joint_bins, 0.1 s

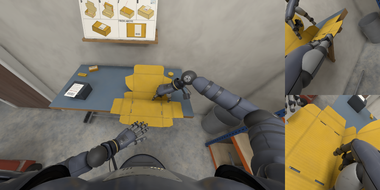R joints 52 45 -60 100 90 -64 -42, 489 -119 912, 1 4 -100, 10 99 4, 60, tips 16 -4 124, 15 98 126, 6 43 74, -10 40 66, -22 39 60. L joints -10 48 -54 138 -6 -38 27, 266 41 838, 22 -26 -94, -61 72 -34, 27, tips 56 -104 74, 26 -140 102, 5 -153 103, -17 -145 97, -40 -124 84. Torso joints 727. Base. Head 0 52. Camera 125 0 1431, 62 0 -79, 0 -100 0

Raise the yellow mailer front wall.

130 118 124 126 119 128 137 158 128 128 128 128 128 128 128 128 128 128 128 128 128 128 128 122 129 128 121 119 138 132 75 128 128 128 128 128 128 128 128 128 128 128 128 128 128 128 128 128 128 128 128 128
